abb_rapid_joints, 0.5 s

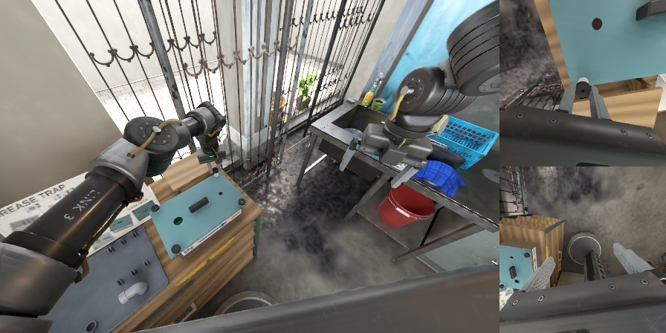R joints 144 54 -125 139 -76 28 -156, 358 -351 431, 0 0 -100, -58 -81 0, 110. L joints 87 -12 -126 30 -68 28 146, 656 65 180, 0 0 -100, -13 99 0, 26. Torso joints 893. Base. Camera 128 -12 767, 66 -10 -74, -15 -99 0
T_ROB_R: MoveAbsJ [144.5,54.3,-124.9,138.8,-75.6,28.2,-155.8], vmax, fine, tool0;
T_ROB_R: g_MoveTo 110.0;
T_ROB_L: MoveAbsJ [86.8,-11.9,-125.7,29.9,-67.5,28.0,146.0], vmax, fine, tool0;
T_ROB_L: g_MoveTo 25.8;
Set_torso [892.8];
Set_base [0.0,0.0,0.0];

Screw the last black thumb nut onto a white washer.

T_ROB_R: MoveAbsJ [144.5,54.4,-125.0,138.8,-75.7,28.2,-155.9], vmax, fine, tool0;
T_ROB_L: MoveAbsJ [85.9,-12.2,-126.4,29.0,-66.9,28.1,145.8], vmax, fine, tool0;
T_ROB_L: g_MoveTo 1.0;
Set_base [0.0,0.1,0.0];
